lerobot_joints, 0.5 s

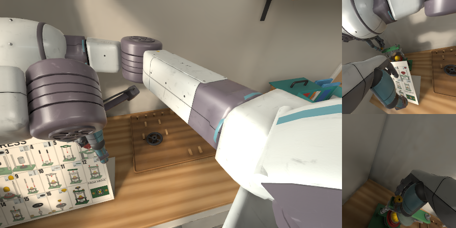R joints 113 23 -79 81 48 -102 91, 886 -70 306, 0 0 -100, 77 -64 0, 21, tips 21 37 153, 34 77 154, 9 78 155. L joints 133 15 -98 130 67 -92 116, 500 -133 296, 0 0 -100, -100 1 0, 46, tips 21 -12 153, 21 -103 155, 8 -54 93. Torso joints 453. Base. Head -52 42. Camera 181 -66 638, 46 -59 -66, -79 -62 0
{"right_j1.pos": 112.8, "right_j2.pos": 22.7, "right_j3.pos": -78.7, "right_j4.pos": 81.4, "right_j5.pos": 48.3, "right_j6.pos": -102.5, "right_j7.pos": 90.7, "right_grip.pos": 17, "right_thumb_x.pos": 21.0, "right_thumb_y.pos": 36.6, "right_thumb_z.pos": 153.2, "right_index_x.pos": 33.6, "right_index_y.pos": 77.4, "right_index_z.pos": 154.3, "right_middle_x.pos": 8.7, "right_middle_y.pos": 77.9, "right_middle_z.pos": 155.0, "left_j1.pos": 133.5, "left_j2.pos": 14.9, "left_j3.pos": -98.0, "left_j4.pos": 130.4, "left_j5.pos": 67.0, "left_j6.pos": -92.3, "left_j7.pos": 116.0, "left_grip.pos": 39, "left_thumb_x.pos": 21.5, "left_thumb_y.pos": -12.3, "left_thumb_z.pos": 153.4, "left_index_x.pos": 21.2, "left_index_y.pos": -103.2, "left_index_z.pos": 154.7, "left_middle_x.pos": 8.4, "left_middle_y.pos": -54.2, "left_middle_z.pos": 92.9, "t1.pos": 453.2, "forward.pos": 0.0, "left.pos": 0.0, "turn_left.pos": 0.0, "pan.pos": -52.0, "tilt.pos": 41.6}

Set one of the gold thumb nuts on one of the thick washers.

{"right_j1.pos": 112.4, "right_j2.pos": 22.7, "right_j3.pos": -78.8, "right_j4.pos": 81.5, "right_j5.pos": 48.0, "right_j6.pos": -102.3, "right_j7.pos": 90.9, "right_grip.pos": 5, "right_thumb_x.pos": 21.0, "right_thumb_y.pos": 39.6, "right_thumb_z.pos": 152.2, "right_index_x.pos": 33.6, "right_index_y.pos": 75.5, "right_index_z.pos": 153.3, "right_middle_x.pos": 8.7, "right_middle_y.pos": 75.9, "right_middle_z.pos": 154.0, "left_j1.pos": 133.5, "left_j2.pos": 14.9, "left_j3.pos": -98.1, "left_j4.pos": 130.4, "left_j5.pos": 67.0, "left_j6.pos": -92.3, "left_j7.pos": 116.0, "left_grip.pos": 39, "left_thumb_x.pos": 22.0, "left_thumb_y.pos": -12.1, "left_thumb_z.pos": 153.4, "left_index_x.pos": 21.2, "left_index_y.pos": -103.1, "left_index_z.pos": 154.8, "left_middle_x.pos": 8.4, "left_middle_y.pos": -54.2, "left_middle_z.pos": 92.4, "t1.pos": 453.3, "forward.pos": -0.1, "left.pos": -0.1, "turn_left.pos": 0.0, "pan.pos": -52.0, "tilt.pos": 41.6}
